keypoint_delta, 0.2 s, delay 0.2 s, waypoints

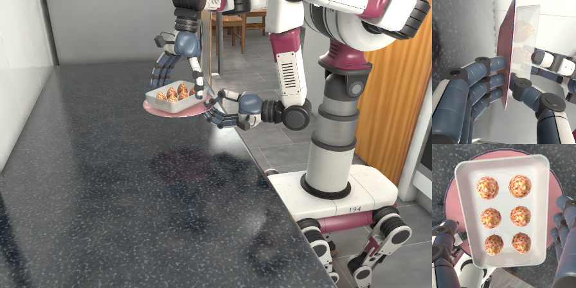R -98 352 958, -14 97 -18, -80 -1 60, 124, tips 0 -72 145, 23 70 147, 0 70 147, -23 70 147. L -13 401 935, -96 6 29, -6 -100 2, 0, tips 0 10 144, 23 -6 144, 0 -6 144, -23 -6 145. Camera 1417, 0 48 88, 100 -1 0

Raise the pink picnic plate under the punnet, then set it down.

R503448530504499494496500498t500496500i500503500m500503500r500503500 L497500489500501499501501499t500475484i500509496m500509496r500509497
